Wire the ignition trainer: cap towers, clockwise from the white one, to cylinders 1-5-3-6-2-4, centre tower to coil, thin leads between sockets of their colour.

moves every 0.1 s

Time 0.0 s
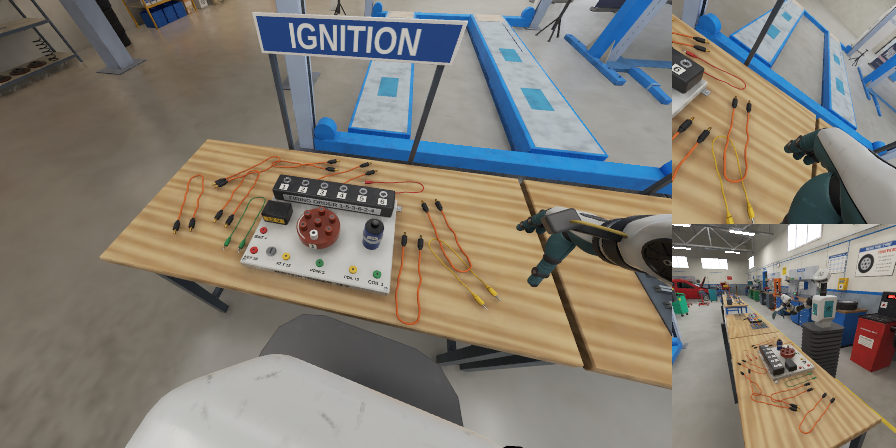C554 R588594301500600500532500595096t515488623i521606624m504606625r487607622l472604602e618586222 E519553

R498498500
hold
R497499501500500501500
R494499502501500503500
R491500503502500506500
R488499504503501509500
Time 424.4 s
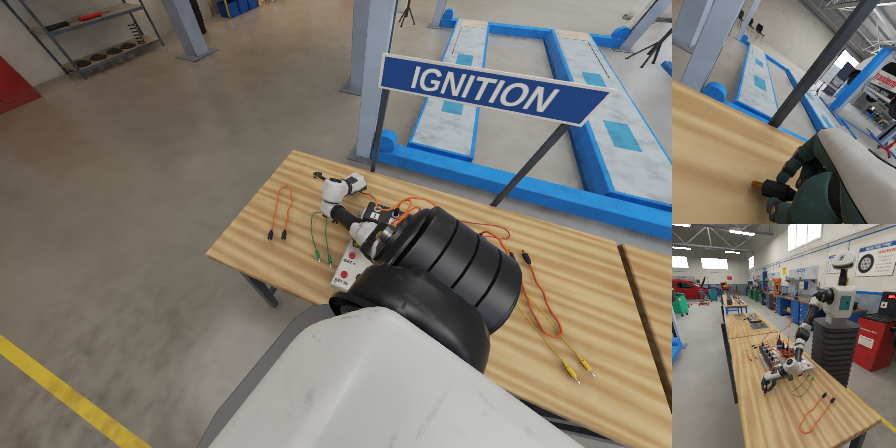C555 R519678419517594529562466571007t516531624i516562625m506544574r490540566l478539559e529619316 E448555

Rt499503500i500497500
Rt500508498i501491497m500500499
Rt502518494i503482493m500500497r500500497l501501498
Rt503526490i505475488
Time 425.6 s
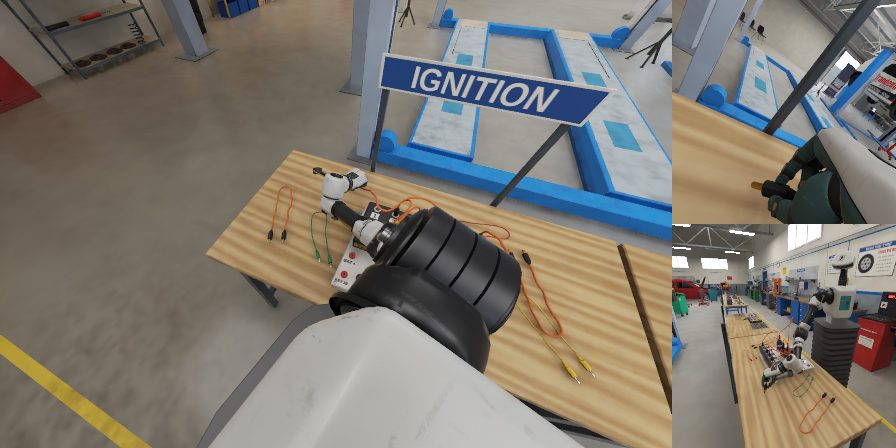C555 R519670419517594530561466572003t515533624i516558625m507544566r490541558l478541553e533619316 E448555

R498459499498494496500t504527489m500500497r500501498l500501498
R498451500497492495500
R497447500496491494500
R496443499496490494500m500501498r499501499l500500499
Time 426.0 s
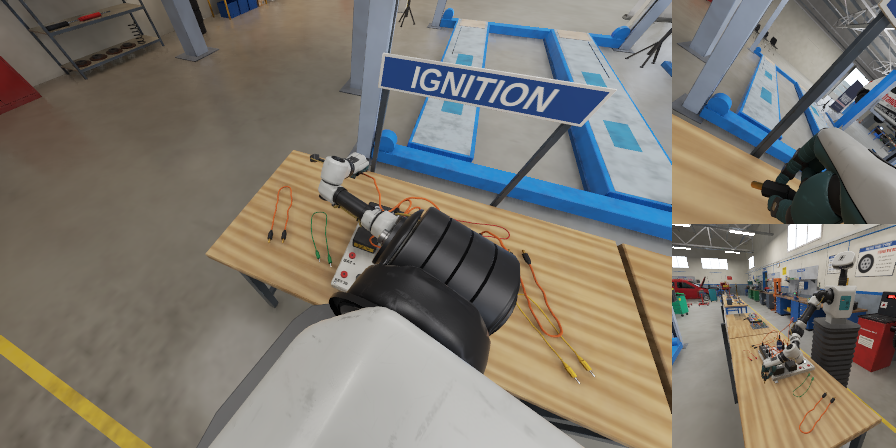C555 R518651419521594528550465579003t515533624i516558625m507544564r490541557l478542552e542615319 E448555

R496444499497490494500
R496444500497490494500
R496445500497490494500
R496448499497491494500
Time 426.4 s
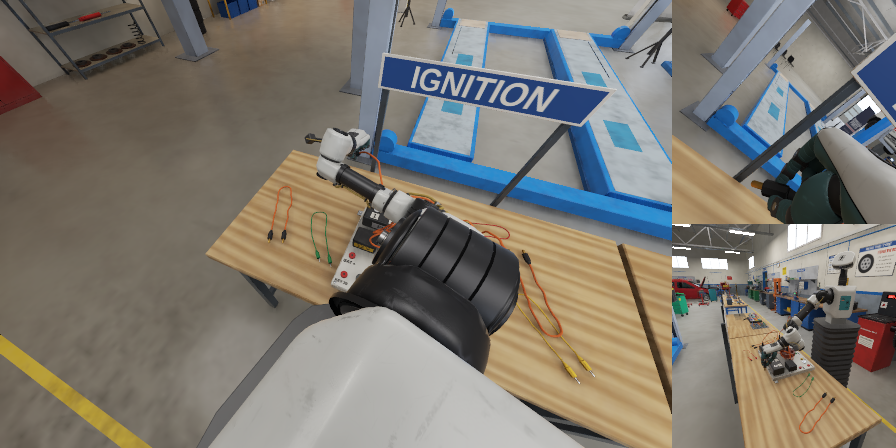C555 R517628419525593527534465587004t515533624i516558625m507545562r490542556l478542551e551605326 E448555

R496454499497492494500
R497463500498494496500
R497471499498495497500
R498484499
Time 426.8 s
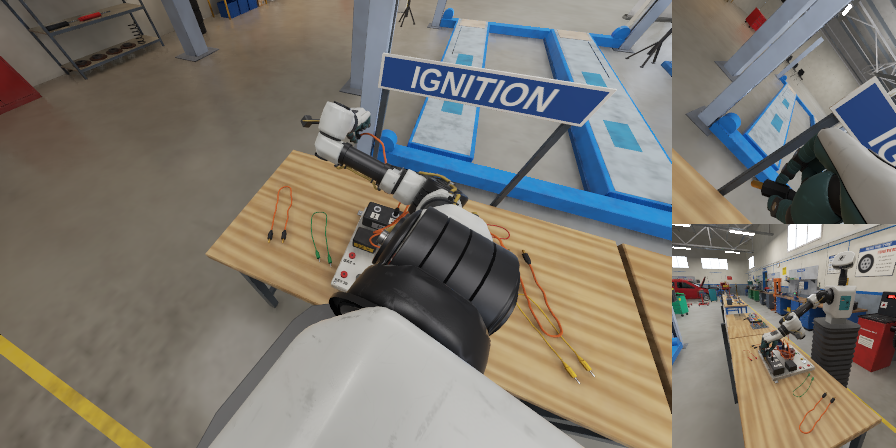C555 R516613419528592527524466591004t515533624i516558625m507545562r489542556l478542551e556596332 E448555

R499493499
R500498499500500500500
hold
hold
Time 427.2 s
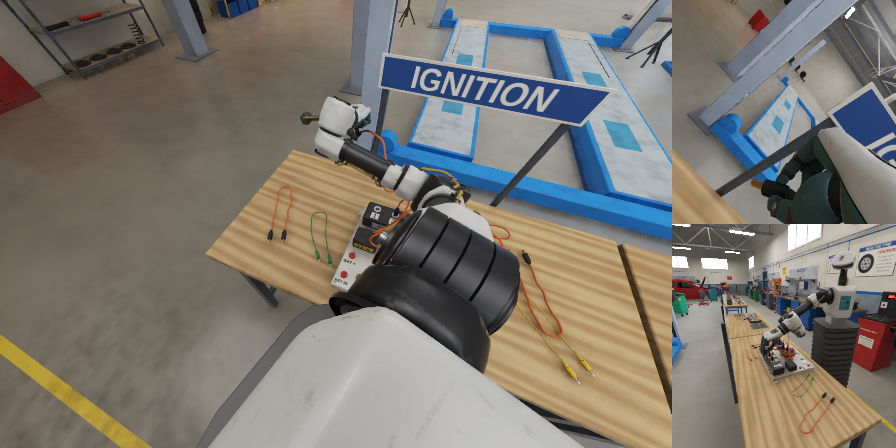C555 R516611419529592526522467592004t516533624i516558625m507545562r490542556l478542551e556595332 E448555

R499499499
B495500500
B486500500
B474499500
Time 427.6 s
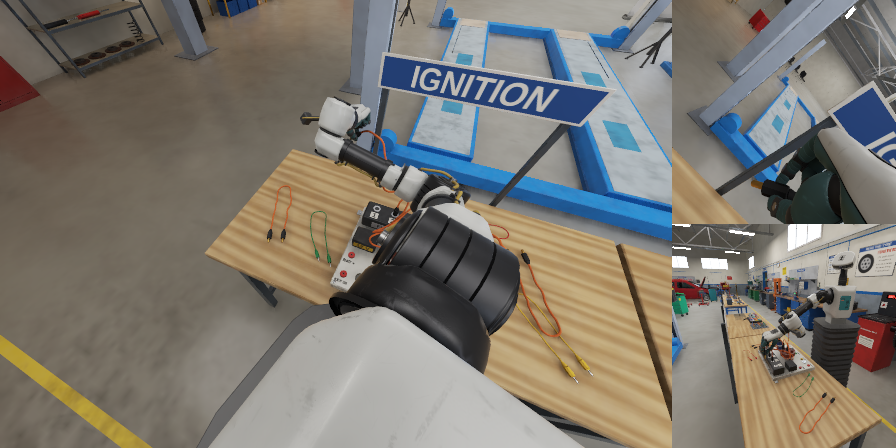C555 R516611419529592526522467592004t516533624i516558625m507545562r489542556l478542551e558595331 E448555

B462499500
B451499500
B443499500
B438499500
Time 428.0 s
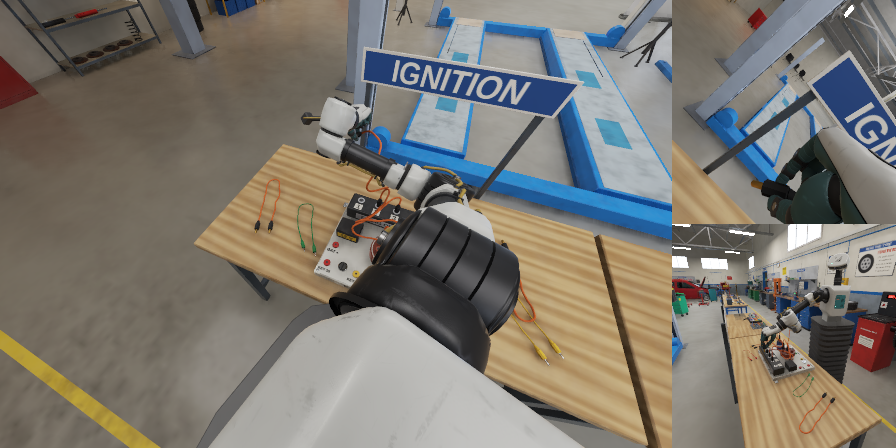C555 R517611418529592526522467592004t516533624i516558625m507545562r489542556l478542551e562594329 E448555

B435499500
B434499500
B437499500
B440499500
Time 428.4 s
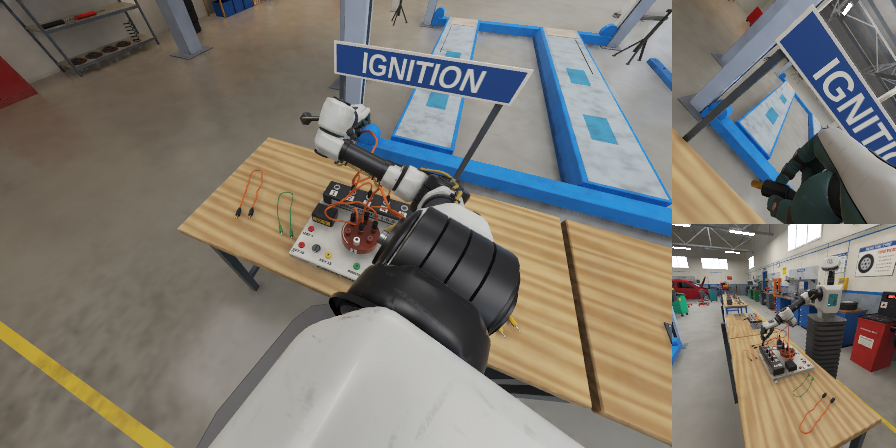C555 R516611419528592526522467592004t516533624i516558625m507545562r489542556l478542551e555595333 E448555

B446499500
B454499500
B464499500
B475499500
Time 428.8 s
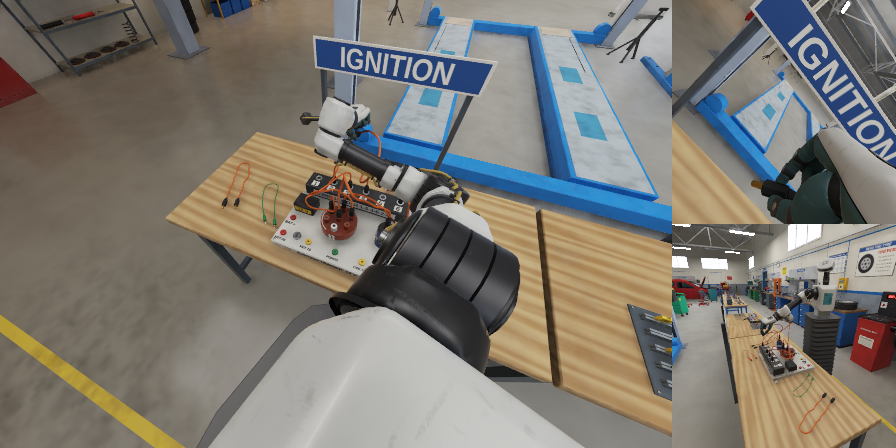C555 R515611419528592527522467592004t516533624i516558625m507545562r489542556l478542551e554596333 E448555

B488500500
hold
hold
hold
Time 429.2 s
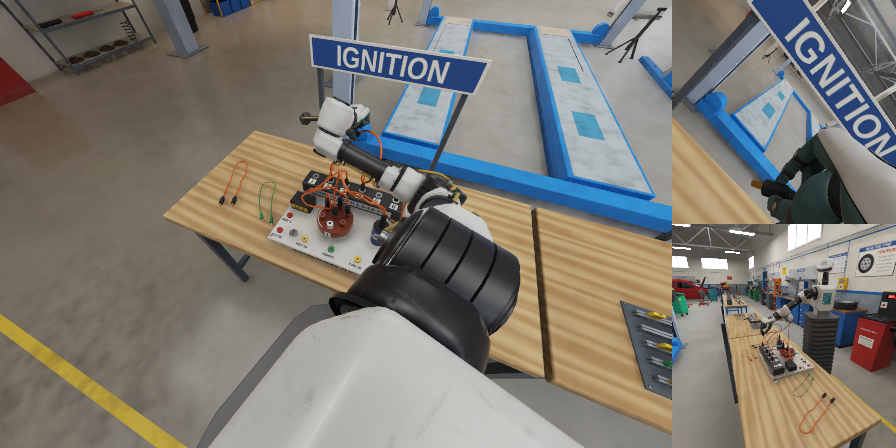C555 R515611419528592526522467592004t516533624i516558625m507545562r489542556l478542551e555596332 E448555

hold
hold
hold
hold
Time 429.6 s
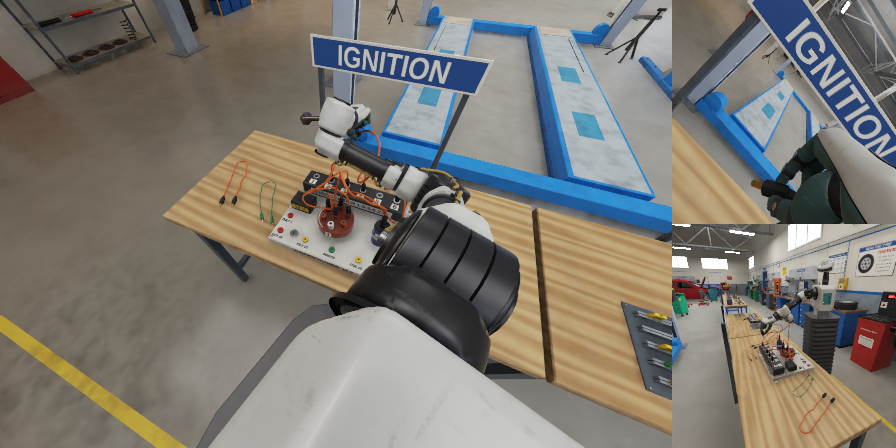C555 R516611419529592526522467592004t516533624i516558625m507545562r489542556l478542551e556595332 E448555

hold
hold
hold
hold
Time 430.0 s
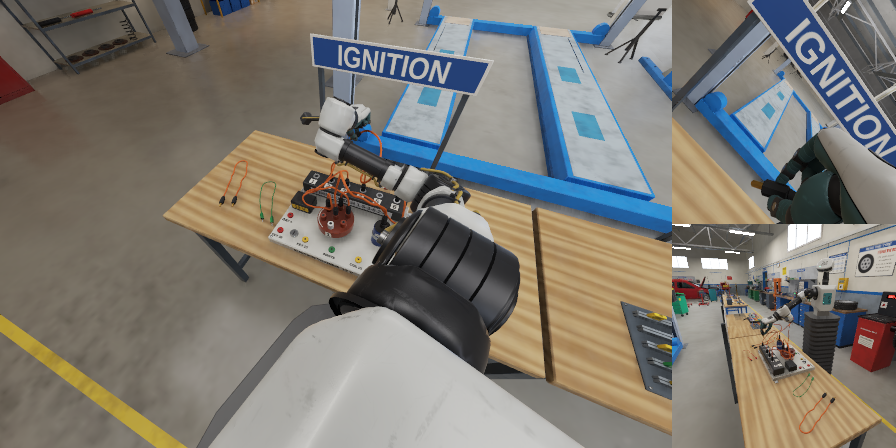C555 R516611419529592526522467592004t516533624i516558625m507545562r489542556l478542551e556595332 E448555

hold
R490493495501495499500
R480487492502490498500
R469481488504485497500
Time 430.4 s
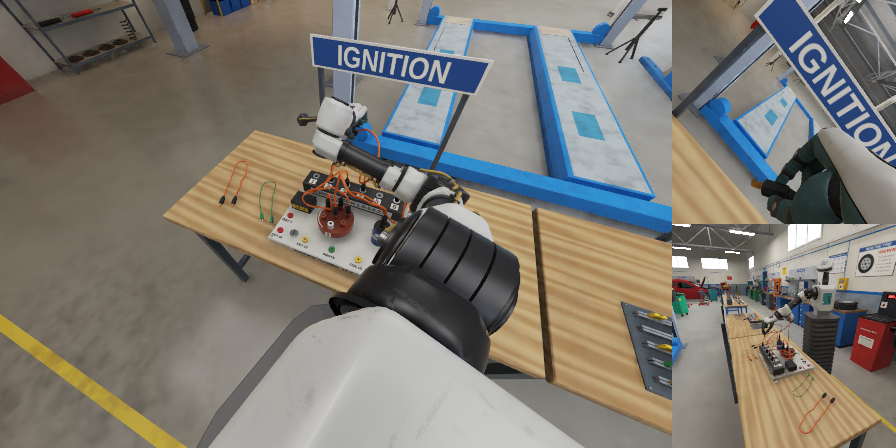C555 R512609418528591530515465593004t516533624i516558625m507545562r489542556l478542551e555596332 E448555

R462478485506482497500
R459477477507479496500
R460480468508477493500
R466485456509475489500
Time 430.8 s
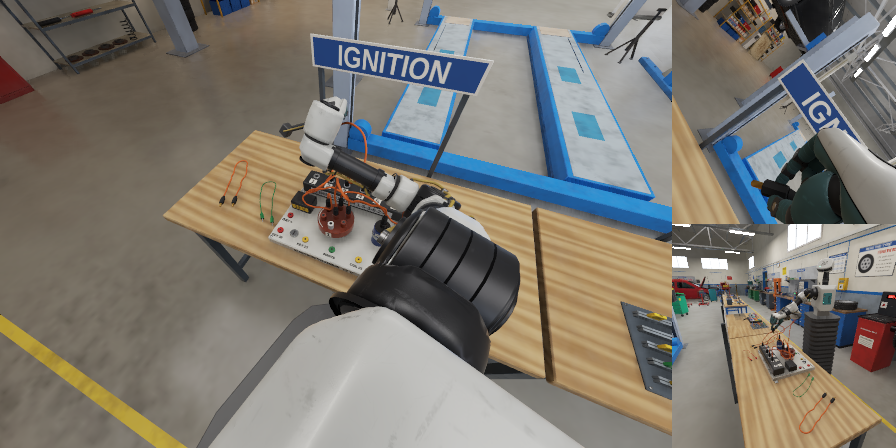C555 R496600409523586546485456589004t516533624i516558625m507545562r489542556l478542551e553602329 E448555

R474491448509475486500
R483498443508475483500
R490506443506476481500
R500520450503481480500
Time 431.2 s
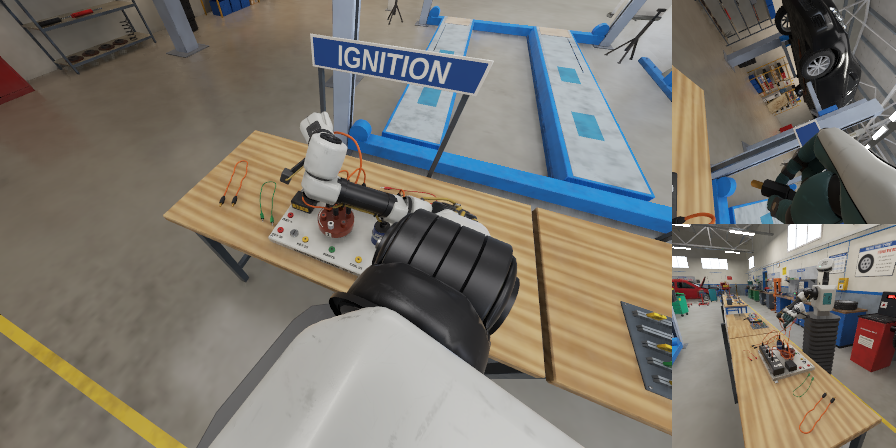C555 R488598387521573564445455570004t516533624i516558625m507545562r489542556l478542551e562604320 E448555

R509533459500486479500
R515542468497490480500
R519545472495494481500
R520544472495496483500
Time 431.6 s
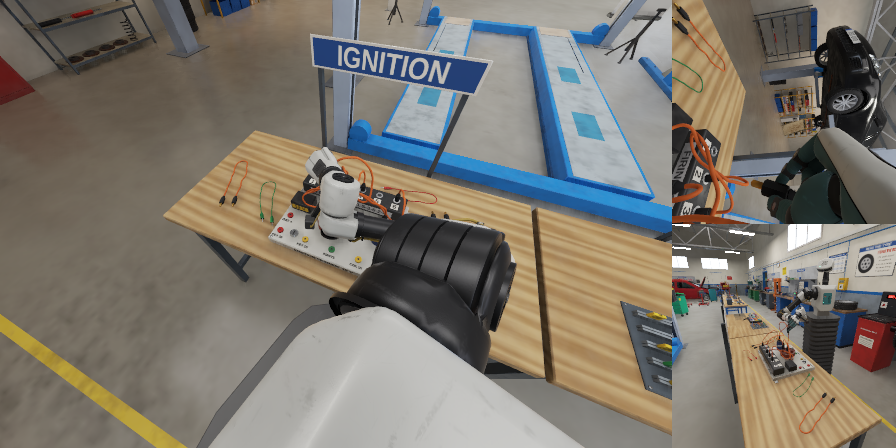C555 R495614373531567567424475560004t516533624i516558625m507545562r489542556l478542551e572607306 E448555

R519543469495497485500i505472487r500501500
R516540471495499487500
R513537477495501489500
R507533488495502492500
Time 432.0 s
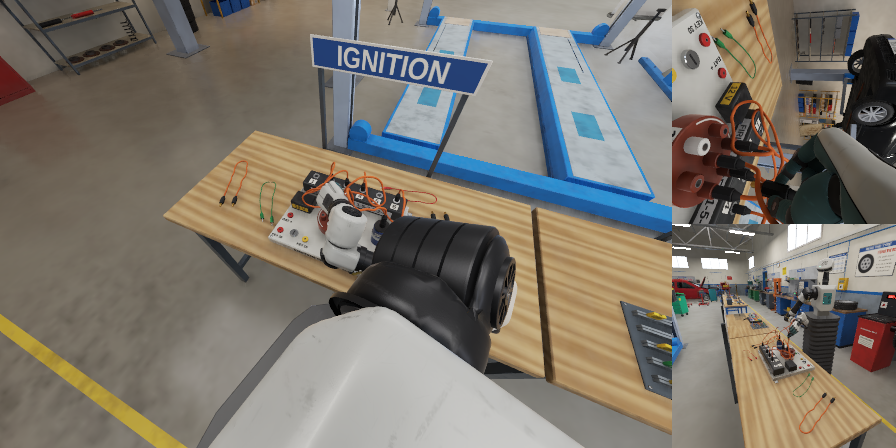C555 R503632362543564563420495560004t515533624i516558625m507545562r490543556l478542551e570618282 E448555

R501528497497502495500
R498522500
R498517500t503528489
R499510501
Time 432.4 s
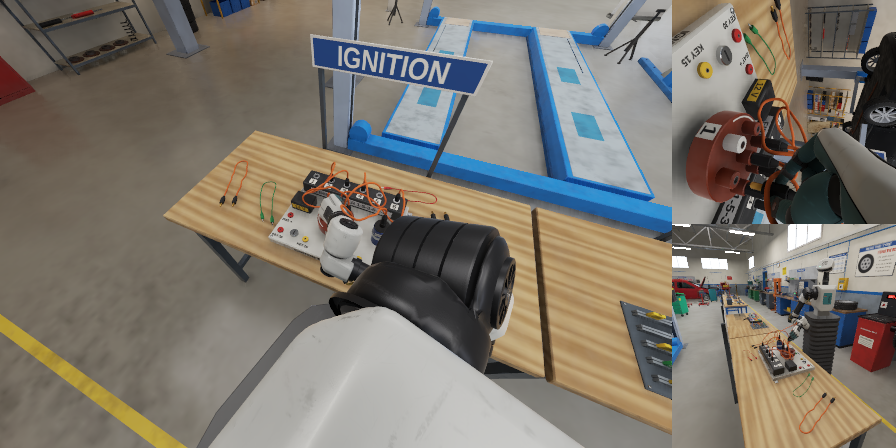C555 R504641360547564561421500561004t515533624i516558625m507545562r490543556l478542551e566621274 E448555

R499504501499500500500
hold
hold
R499493500
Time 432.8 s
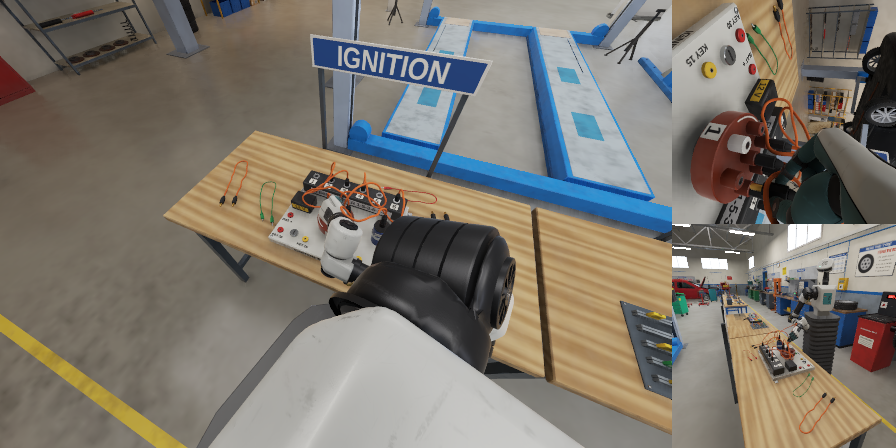C555 R504642361547564561421500561004t515532624i516557625m507545562r490543556l478542551e566621274 E448555

R500485500
R500477501
R499471501
R498471500
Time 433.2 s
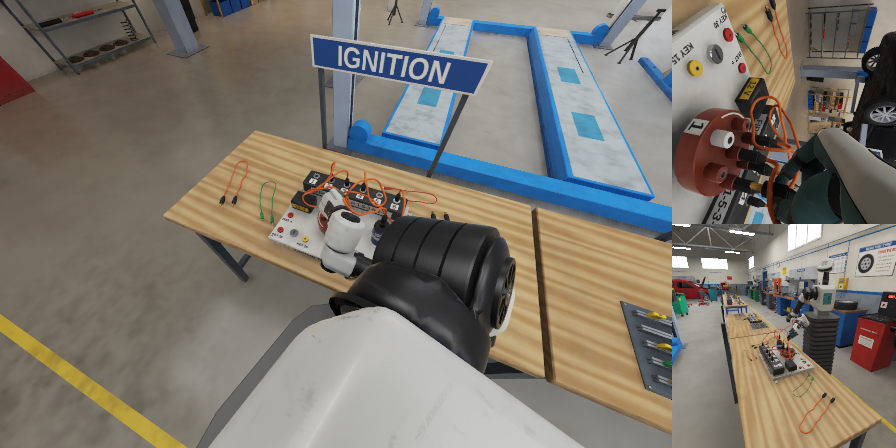C555 R505634361547564561421500561004t514533624i517558625m507545562r490543556l478542551e568619279 E448555

R498474499
R498480498t504529488i505471486
R498486499
R498493499
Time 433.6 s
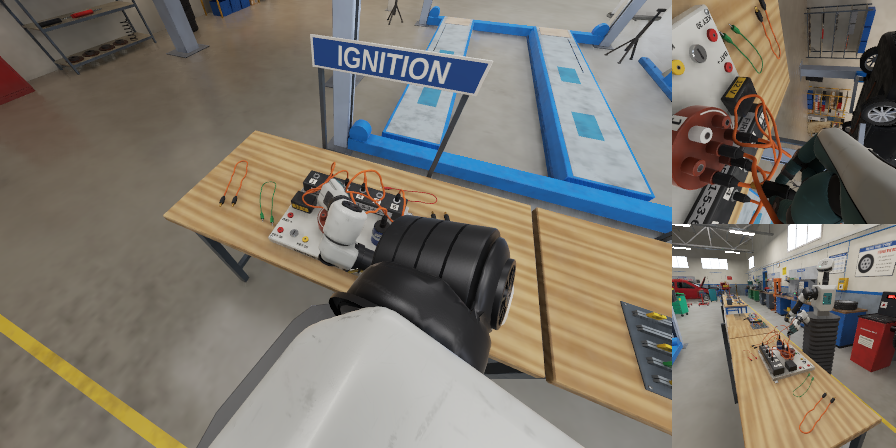C555 R505626360547564561421500561004t515533624i516558626m507545562r490543556l478542551e569618285 E448555

hold
hold
hold
hold
R497499499
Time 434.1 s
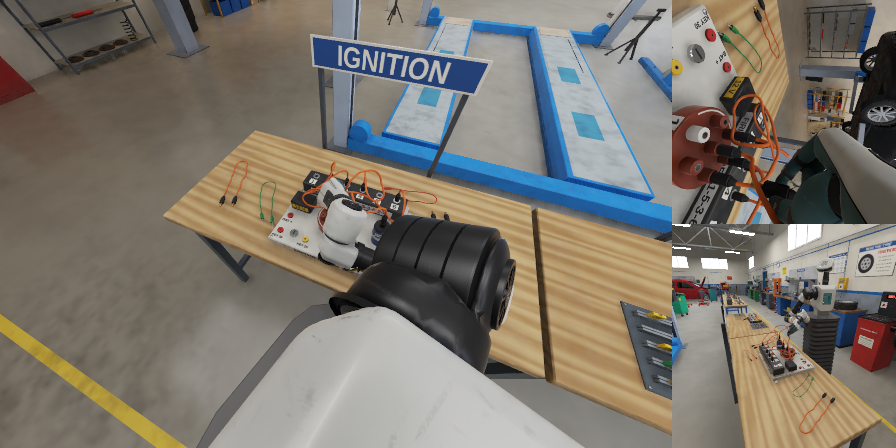C555 R505625360547564561421500561004t515533624i516558626m507545562r490543556l478542551e568618285 E448555

hold
R497499499
hold
hold
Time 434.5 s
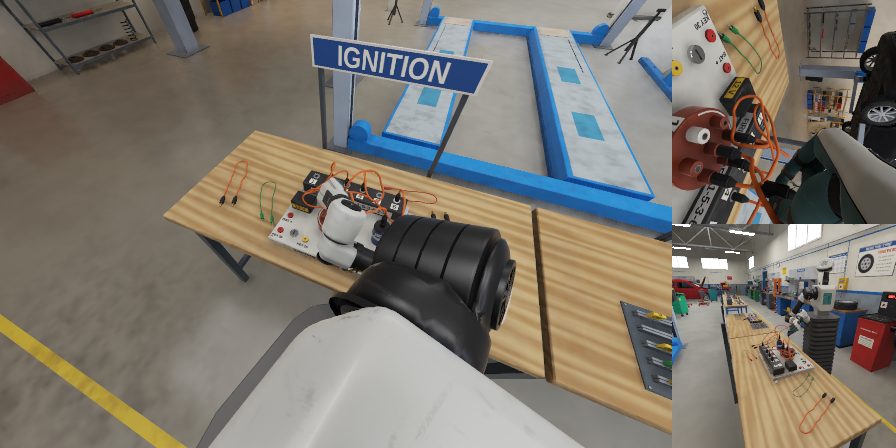C555 R504626360547564561421500561004t515533624i516558626m507545562r490543556l478542551e567619284 E448555

B500501500
B498508500
B495520500
B492531500
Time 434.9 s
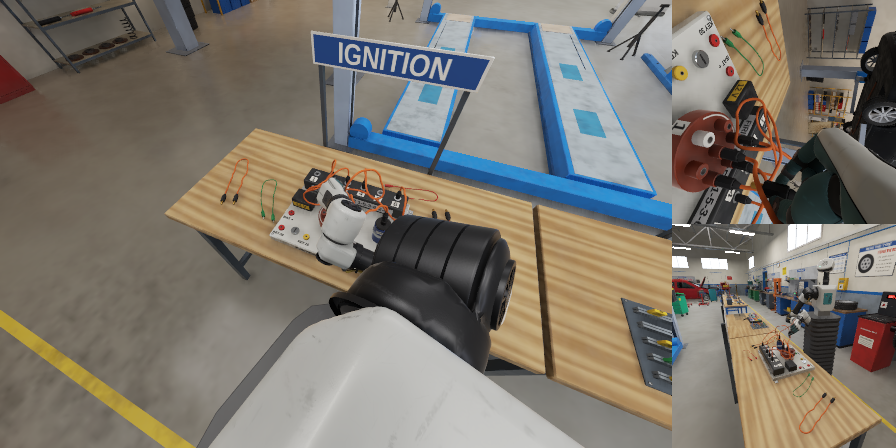C555 R504626359547565560421500561004t515533624i516558626m507545562r490543556l478542551e566619281 E448555

B491534500
B492530500
B496517500
hold
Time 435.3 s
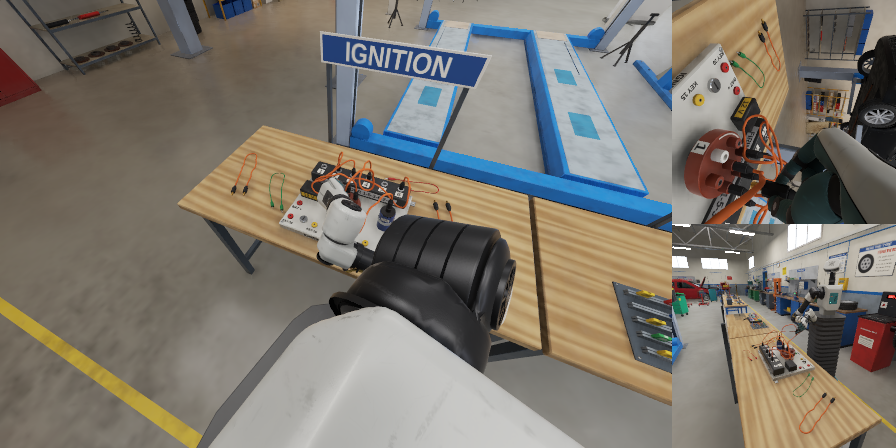C554 R505625361547564561421500561004t515533624i516558626m507545562r490543556l478542551e569619288 E448555

hold
hold
hold
hold
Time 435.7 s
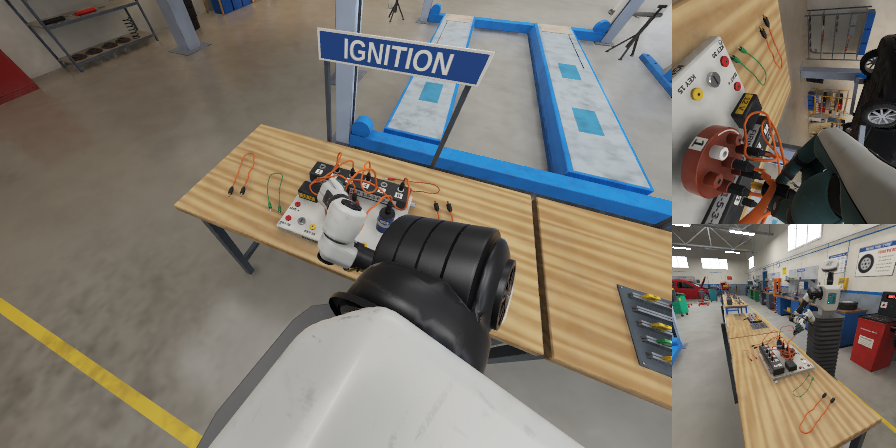C555 R504626360547564560421500561004t515533624i516558626m507545562r490543556l478542551e567618284 E448555

hold
hold
hold
hold
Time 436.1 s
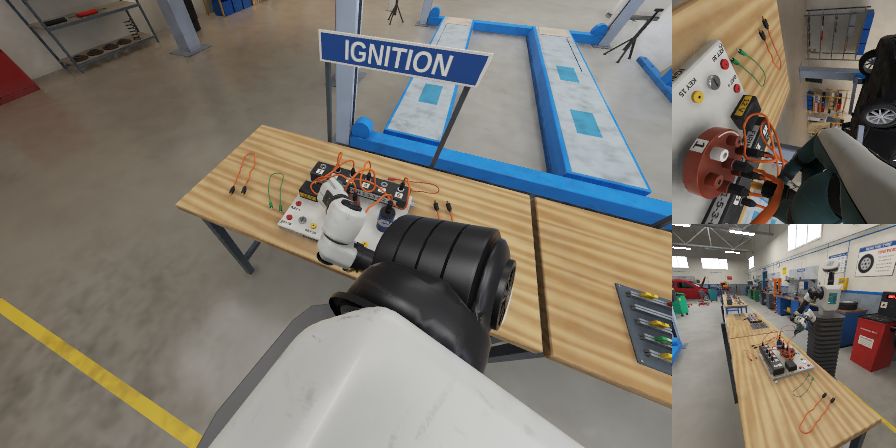C555 R505625361547564561421500561004t515533624i516558626m507545562r490543556l478542551e568619285 E448555

hold
hold
hold
hold
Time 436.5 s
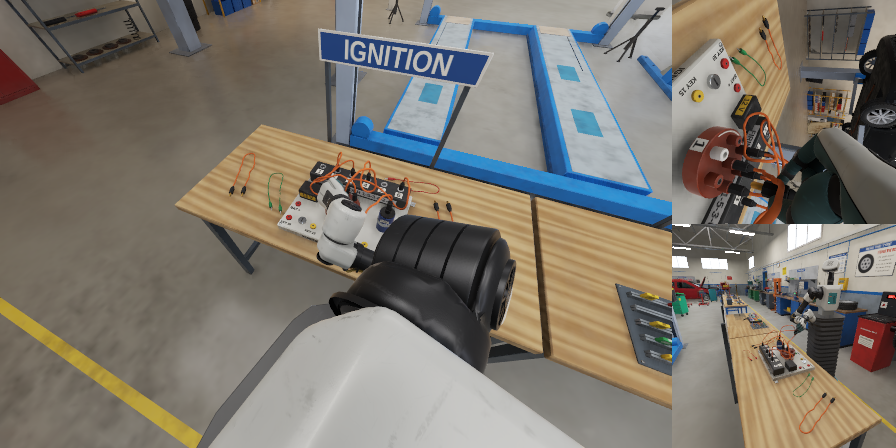C555 R504626360547564561421500561004t515533624i516558626m507545562r490543556l478542551e567619284 E448555

R497498500 B499501500
R497499502 B498502500
R498499502 B498502500
R498499503 B497503500
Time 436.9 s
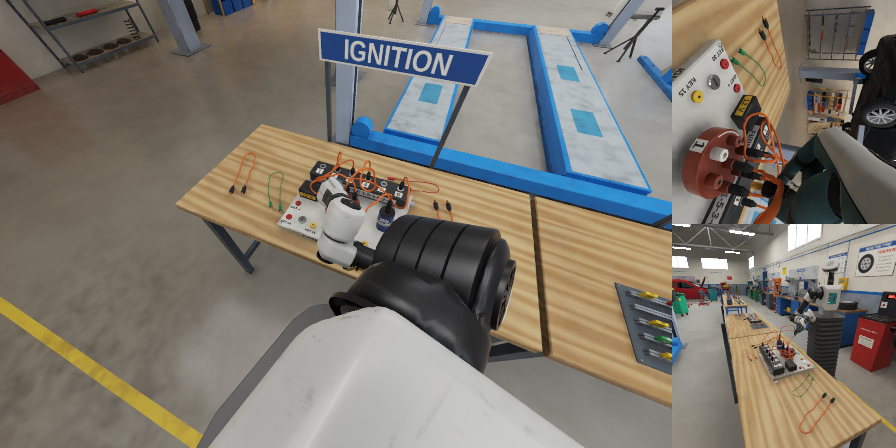C555 R504626361547564560421500561004t515533624i516558626m507545562r490543556l478542551e567619286 E448555

R497499505 B496504500
R496498506 B495504500
R496498506 B494505500
R497499508 B493506500
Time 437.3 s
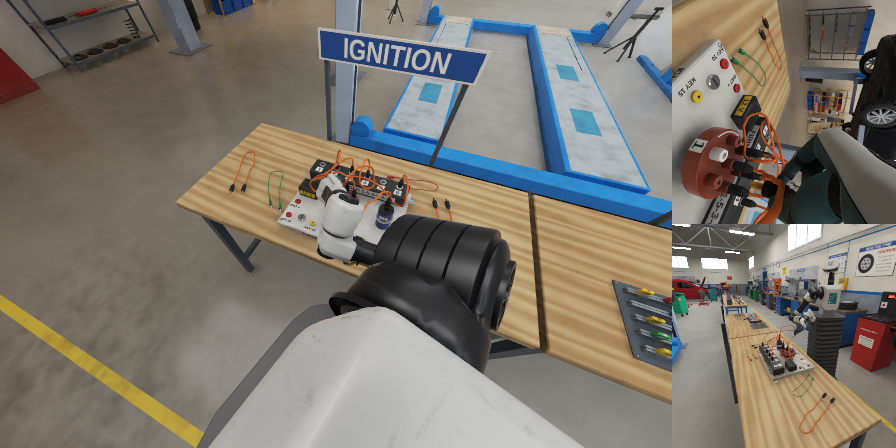C555 R504626364547564560421500561004t515533624i516558626m507545562r490543556l478542551e568617290 E448555

R497499508 B492506500
R495498509 B492507500
R495498510 B491508499
R495499511 B491508499
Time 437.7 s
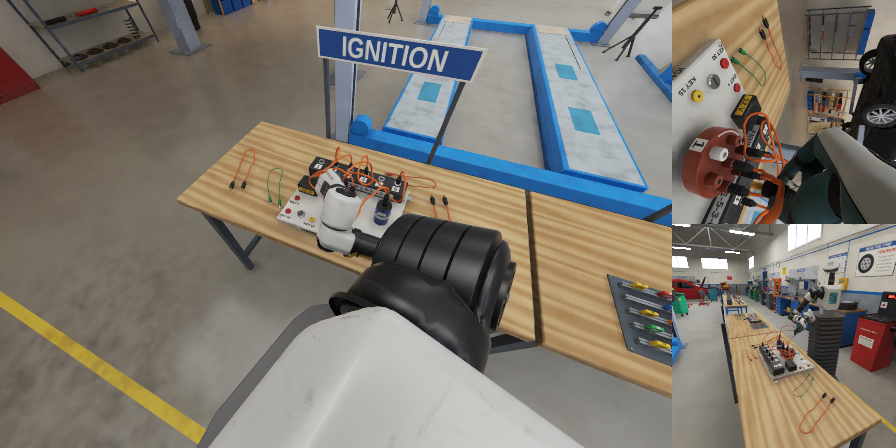C555 R503626369547564560421500561004t515533624i516558626m507545562r490543556l478542551e568615296 E448555

R495499511 B490508500
R496499513 B489509500
R496499514 B489510500
R495498513 B489510500
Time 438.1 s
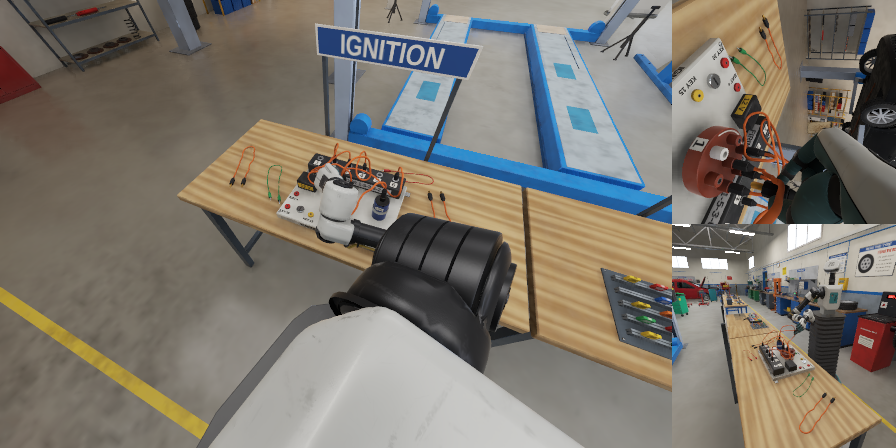C555 R501626375547564560421500561004t515533624i516558626m507545562r490543556l478542551e569612303 E448555

R494498513 B488510500
R494499515 B487511500
R496499515 B487511500
R495498515 B488511500
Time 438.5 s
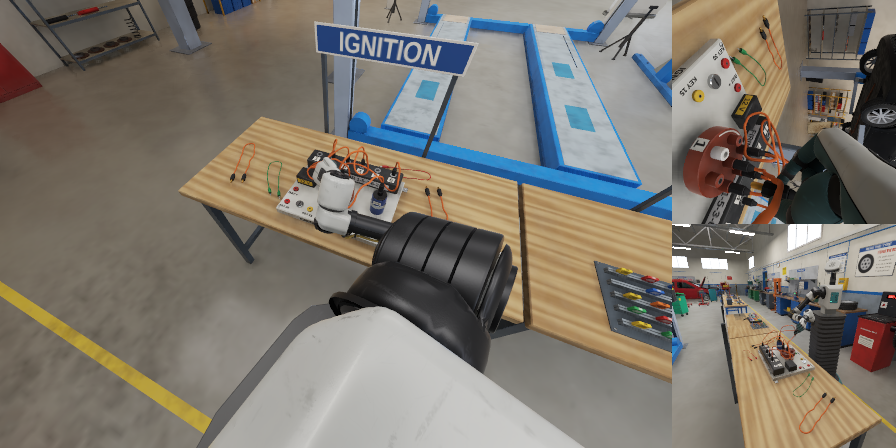C555 R500626381547564560421500561004t515533624i516558626m507545562r490543556l478542551e567610308 E448555

R495498516 B488511499
R495499516 B487511499
R494499516 B486511500
R495499515 B487511500
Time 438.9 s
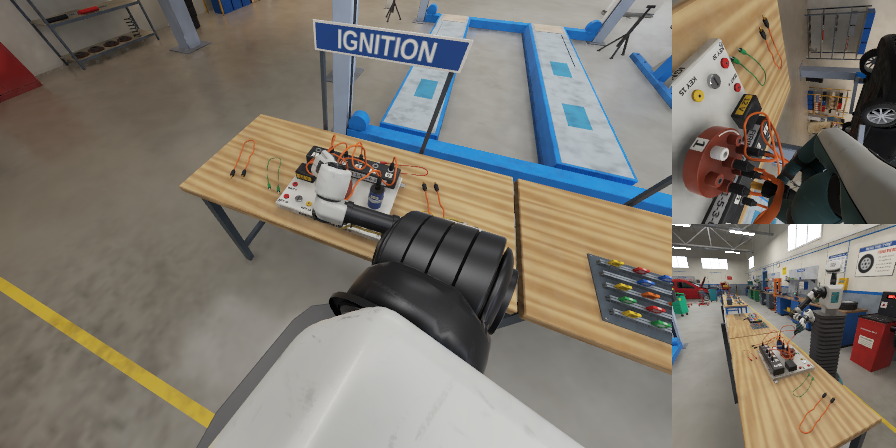C555 R498626388547564560421500561004t515533624i516558626m507545562r490543556l478542551e565609312 E448555

R496499516 B487512500
R495498516 B487512500
R494498515 B487511500
R495499515 B487510499
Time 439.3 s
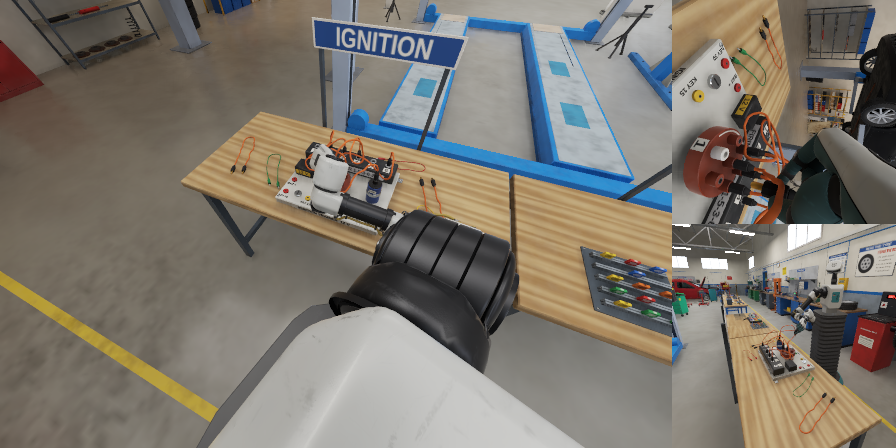C555 R497625395547564560421500561004t515533624i516558626m507545562r490543556l478542551e561610314 E448555

R496499515 B488510499
R496498514 B488510500
R496498514 B488510500
R496499513 B489510500
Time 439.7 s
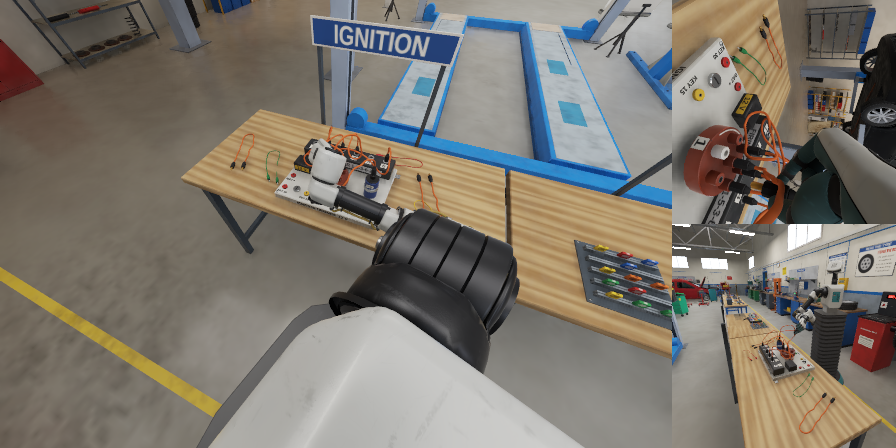C555 R496626401547564560421500561004t515533624i516558626m507545562r490543556l478542551e557610316 E448555

R496499512 B490509500
R495499512 B490509500
R496498511 B491508500
R497498510 B491508500
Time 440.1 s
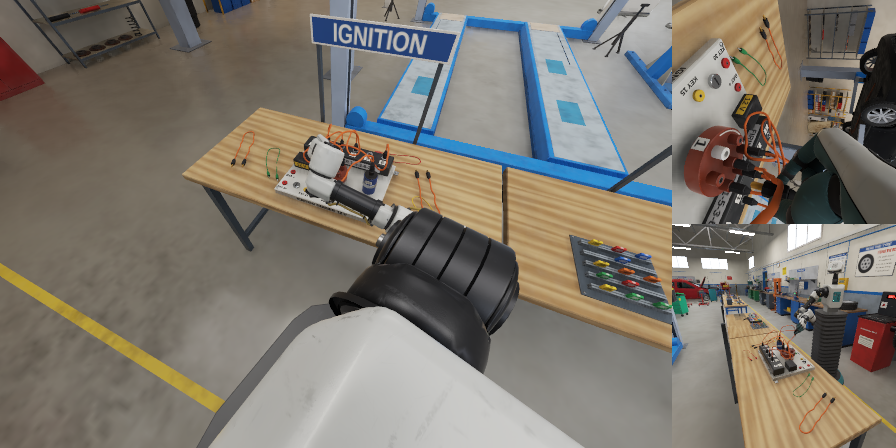C555 R494626407547564560421500561004t515533624i516558626m507545562r490543556l478542551e553611318 E448555

R497498509 B492507500
R498498508 B493506500
R497498507 B494505500
R497499507 B494505500
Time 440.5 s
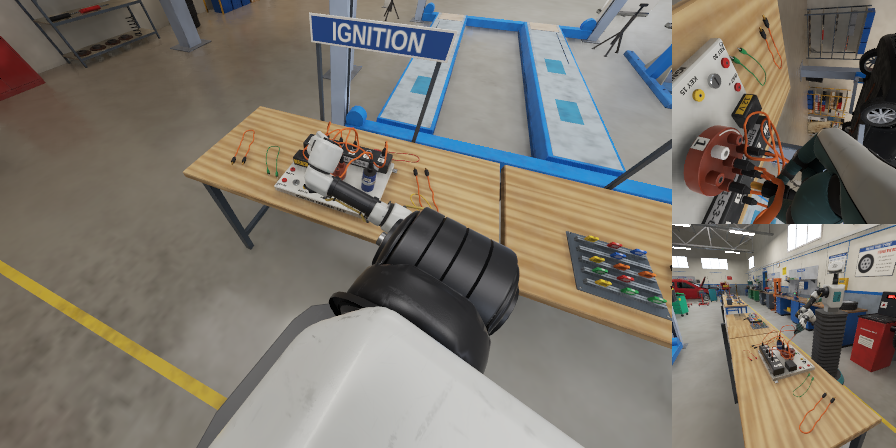C555 R494625411547564560421500561004t515533624i516558626m507545562r490543556l478542551e550612320 E448555

R498499506 B495504500
R498499504 B496504500
R498498503 B497503500
R498498502 B497502500
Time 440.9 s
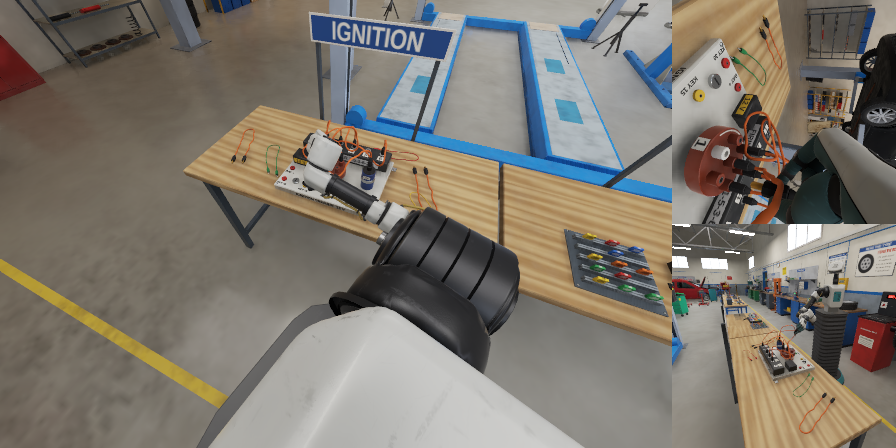C555 R493625413547564560421500561004t515533624i516558626m507545562r490543556l478542551e548612320 E448555

hold
hold
hold
hold
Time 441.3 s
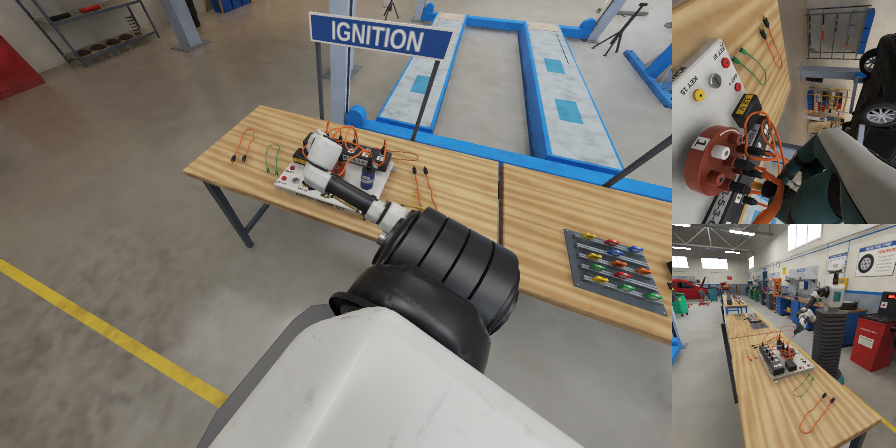C555 R493626413547564560421500561004t515533624i516558626m507545562r490543556l478542551e548612320 E448555

hold
hold
R499491499
R500483499
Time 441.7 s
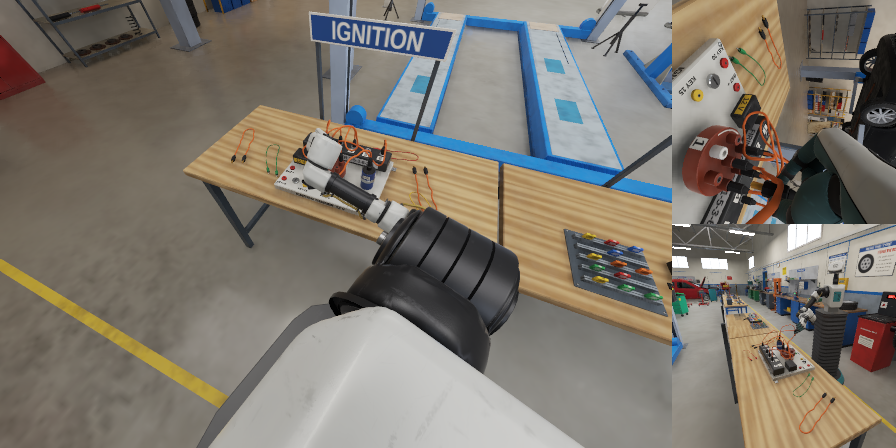C555 R493625413547564560421500561004t515533624i516558626m507545562r490543556l478542551e548612321 E448555

R500476499
R499473498
R497472494
R495475489
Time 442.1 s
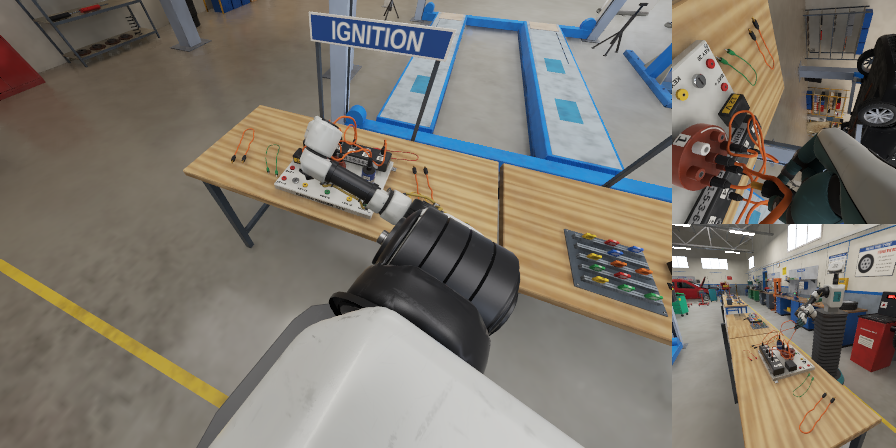C555 R493613412547564561421500561004t515533624i516558626m507545562r490543556l478542551e550607325 E448555

R492482482
R490490477
R488495474
R488498473
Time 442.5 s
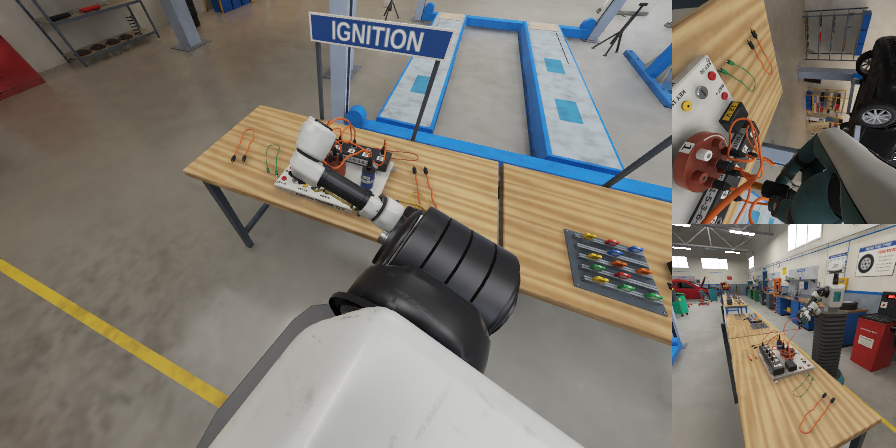C555 R488610403547564561421500561004t515533624i516558626m507545562r490543556l478542551e545611322 E448555

R489500475
R490502477
R492502481
R493501485
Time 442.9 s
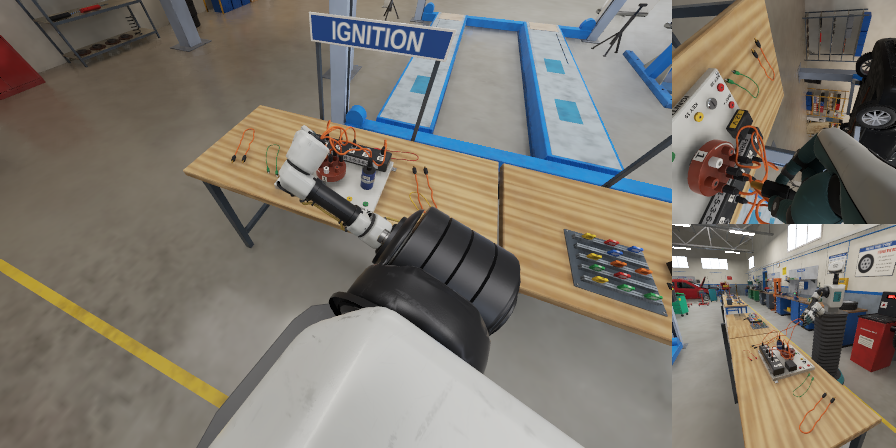C555 R485611394547564561421500561004t515533624i516558626m507545562r490543556l478542551e538619315 E448555

R496499491
hold
hold
hold
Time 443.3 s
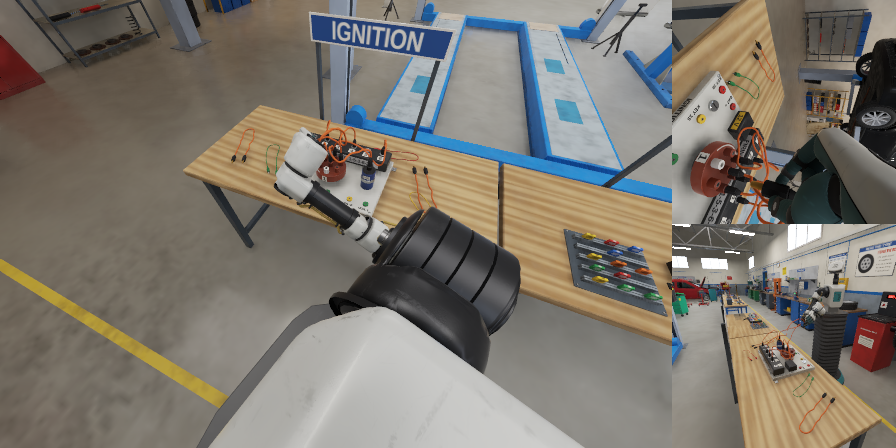C555 R484611393547564561421500561004t515533624i516558626m507545562r490543556l478542551e536620313 E448555

hold
hold
R499498498
R500498498
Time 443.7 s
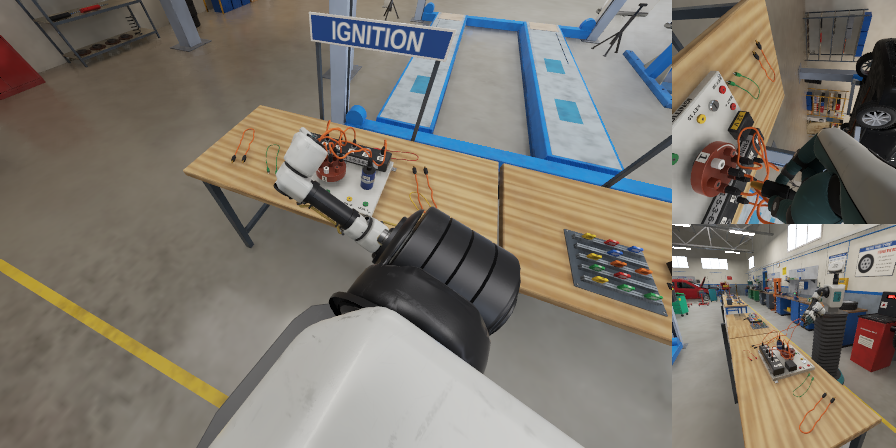C555 R484611393547564560421500561004t515533624i516558626m507545562r490543556l478542551e536621313 E448555

hold
hold
hold
hold
hold
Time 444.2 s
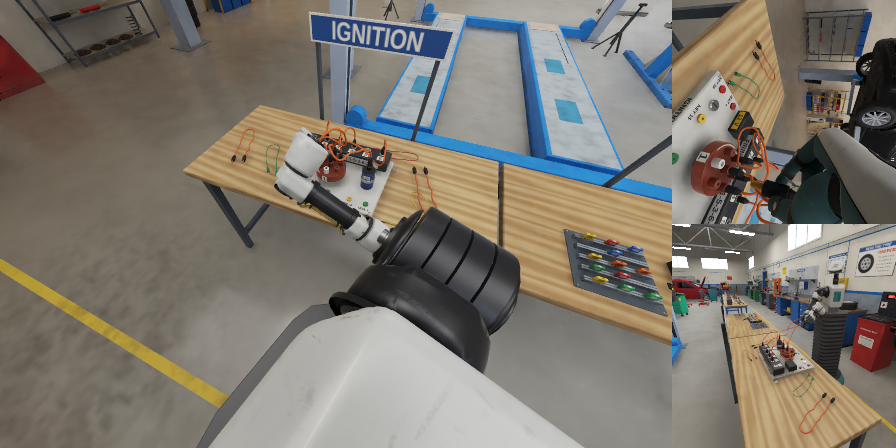C555 R485611393547564561421500561004t515533624i516558626m507545562r490543556l478542551e536620313 E448555

R499507500
R499517501
R499525502
R500529504
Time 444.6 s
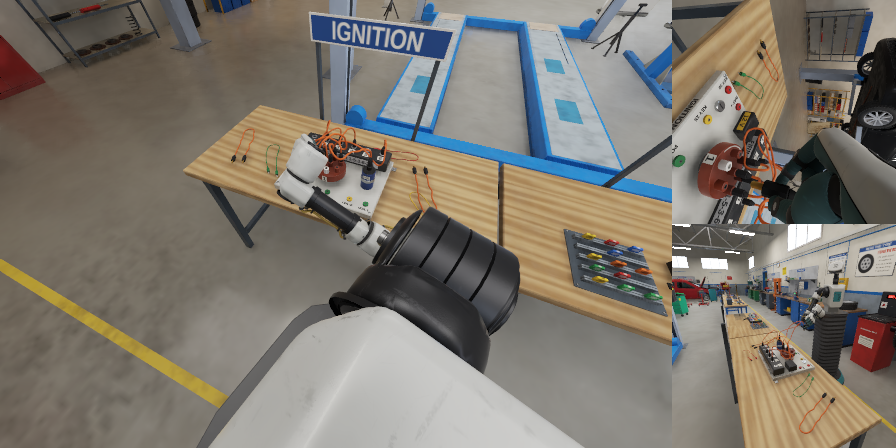C555 R485618393547564560421500561004t515533624i516558626m507545562r490543556l478542551e538622310 E448555

R501532507
R502531511
R505528517
R507524522
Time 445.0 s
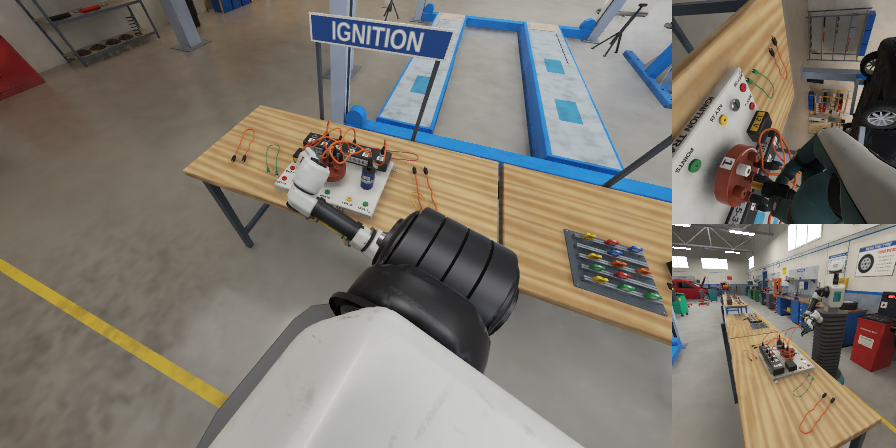C555 R486632399547564560421500561004t515533624i516558626m507545562r490543556l478542551e540623308 E448555

R509519526
R510515528
R512511529
R512508529
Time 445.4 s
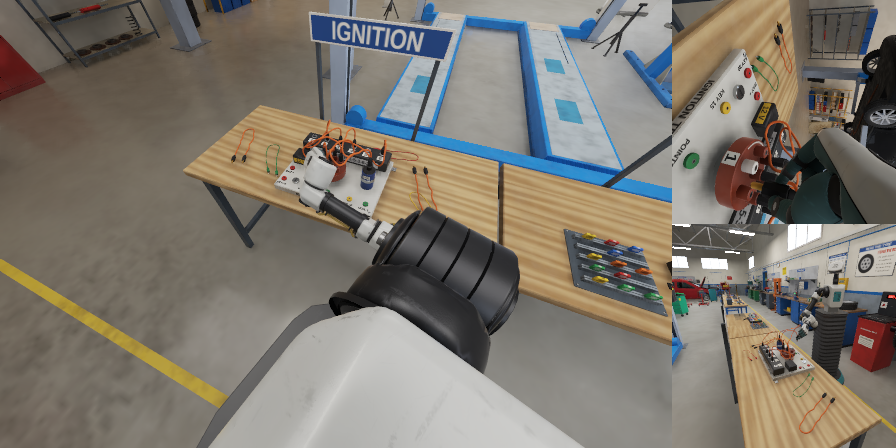C555 R490639411547564560421500561004t515533624i516558626m507545562r490543556l478542551e543619313 E448555

R514505529
R514503529
R513501525
R510501520
